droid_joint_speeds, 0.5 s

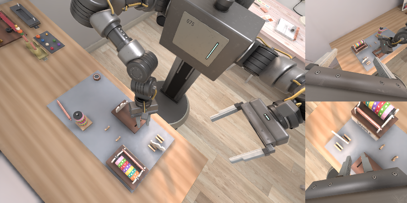R joints 108 8 -110 107 -51 -8 -43, 519 30 911, 28 34 -90, 79 -62 1, 30. L joints 125 59 -77 130 -73 7 -61, 494 244 1195, 64 -42 -64, -70 -66 -27, 110. Torso joints 660. Camera 718 86 1566, -43 -12 -89, -59 79 18

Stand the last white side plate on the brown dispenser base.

[-0.07, -0.42, -0.12, -0.81, 0.29, 0.75, -1.14, 0.73, 0.01, 0.00, 0.00, -0.01, 0.00, 0.01, 0.00, 0.00, -0.003]
